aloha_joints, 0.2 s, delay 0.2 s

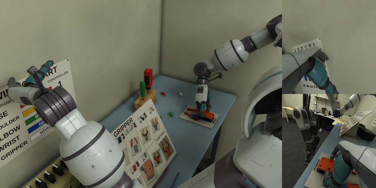R joints 78 78 -109 92 130 -64 -92, 373 -482 33, -32 2 -95, 1 100 2, 28, tips 24 25 134, 25 90 136, 8 56 79. L joints 36 10 10 114 33 -67 98, 781 247 497, 64 -77 9, -72 -55 43, 119, tips 21 14 152, 30 -130 154, 6 -130 154. Torso joints 562. Base. Camera 83 677 868, 45 -72 -52, -85 -53 0
[0.633, 0.175, 0.172, 1.990, 0.579, -1.173, 1.710, 1.00, 0.021, 0.014, 0.152, 0.030, -0.130, 0.154, 0.006, -0.130, 0.154, 1.353, 1.361, -1.904, 1.613, 2.270, -1.125, -1.607, 0.23, 0.024, 0.025, 0.134, 0.025, 0.090, 0.136, 0.008, 0.056, 0.079, 0.562, 0.000, 0.000, 0.000]

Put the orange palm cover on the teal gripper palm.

[0.632, 0.175, 0.172, 1.990, 0.579, -1.173, 1.710, 1.00, 0.021, 0.013, 0.152, 0.030, -0.130, 0.154, 0.006, -0.130, 0.154, 1.351, 1.321, -1.905, 1.561, 2.287, -1.201, -1.582, 0.10, 0.025, 0.033, 0.132, 0.026, 0.083, 0.133, 0.008, 0.056, 0.079, 0.562, 0.000, 0.000, 0.000]
